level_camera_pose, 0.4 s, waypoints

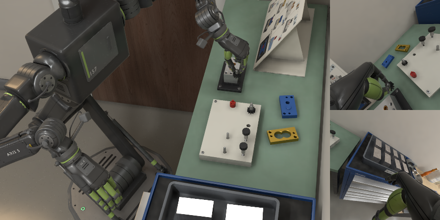R -279 1099 705, 0 100 0, 82 0 -57, 96, tips 15 -12 123, 21 106 124, 4 106 125, -13 107 122, -28 104 102. L 139 1182 1223, 3 100 -1, -91 4 42, 0, tips 15 -36 124, 16 -57 125, 7 -45 63, -10 -43 56, -22 -42 51. Base. Camera 1302, -7 74 66, 100 10 0
R430775426500600500582500443096t500500500i500500500m500500500r500500500l500500500 L535795556503600499409504542000t500500500i500500500m500500500r500500500l500500500 B500500500

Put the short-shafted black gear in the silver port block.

L533796573503600499409503542000t502485495i502514495m500501501r500501500
